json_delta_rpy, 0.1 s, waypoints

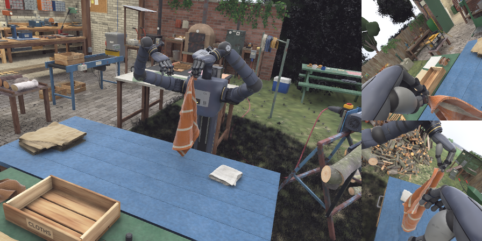R 488 -113 1272, -8 29 -95, 36 90 25, 66, tips 14 6 124, 21 87 126, 4 87 126, -13 87 121, -28 89 109. L 602 104 1316, 31 -21 -93, -77 52 -38, 0, tips 15 -44 124, 22 -56 127, 4 -42 123, -12 -47 122, -27 -49 109. Base. Camera 1919 585 1621, -86 -35 -38, -41 91 9

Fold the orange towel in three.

{"right": {"position": {"x": 8.3, "y": -5.0, "z": -23.1}, "rotation": {"roll": 12.5, "pitch": 8.3, "yaw": -16.5}, "grip": 0.68, "thumb": {"thumb_x": 0.2, "thumb_y": 0.3, "thumb_z": 0.2}, "index": {"index_x": 0.3, "index_y": -0.2, "index_z": 0.0}, "middle": {"middle_x": 0.4, "middle_y": -0.3, "middle_z": 0.0}, "ring": {"ring_x": -0.1, "ring_y": -0.7, "ring_z": -0.1}, "little": {"little_x": 0.1, "little_y": 0.1, "little_z": 0.0}}, "left": {"position": {"x": 14.2, "y": -3.1, "z": 10.5}, "rotation": {"roll": 0.0, "pitch": 0.1, "yaw": 8.1}, "thumb": {"thumb_x": 6.3, "thumb_y": -39.9, "thumb_z": -24.8}, "index": {"index_x": -3.1, "index_y": 29.8, "index_z": -14.5}, "middle": {"middle_x": 1.3, "middle_y": 7.2, "middle_z": -5.6}, "ring": {"ring_x": 0.0, "ring_y": 0.1, "ring_z": 0.0}, "little": {"little_x": -0.3, "little_y": -0.3, "little_z": 0.0}}, "base": {"forward": -0.3, "left": 0.0, "turn_left": 0.0}}
